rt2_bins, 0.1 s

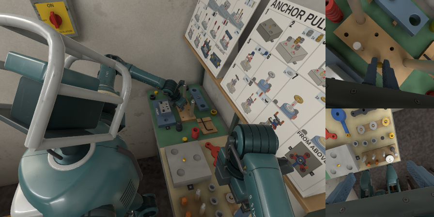R 383 -97 1122, 0 0 -100, 0 -100 0, 110. L 406 483 872, 35 23 -91, 54 -84 0, 13. Base. Camera 202 -268 1605, 9 72 -69, 99 -16 -3

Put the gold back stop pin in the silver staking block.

0 128 128 128 128 128 128 0 128 128 133 128 128 128 254 128 128 128
